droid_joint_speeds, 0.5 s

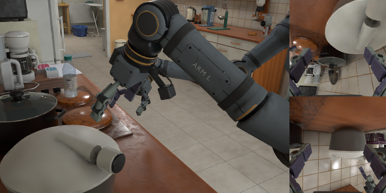R joints 39 -13 57 47 -74 -73, 651 87 969, 23 84 -49, -97 26 0, 106. L joints 30 52 101 63 -97 -4, 565 389 1119, 46 -18 -87, 29 96 -4, 106. Torso joints 763. Camera 350 905 1371, 25 -89 -37, -96 -27 2

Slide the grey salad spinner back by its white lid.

[0.00, 0.00, 0.01, 0.00, 0.00, 0.00, 0.00, 0.06, -0.13, 0.20, -0.06, -0.18, 0.18, 0.00, 0.000]
